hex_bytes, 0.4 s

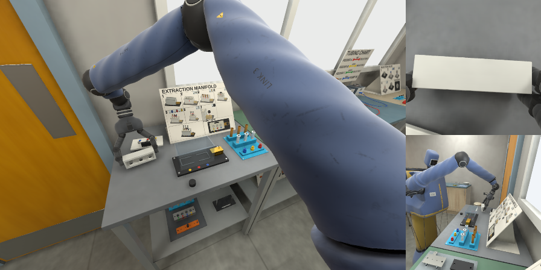R -295 433 469, 19 92 -34, -87 0 -49, 125, tips 0 -76 176, 15 72 178, -15 71 178. Base. Head -1 34. Camera 1378, 0 57 82, 100 0 0

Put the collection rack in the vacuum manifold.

8437F17D97F35107F847B800800800800800800800800800800800800800800
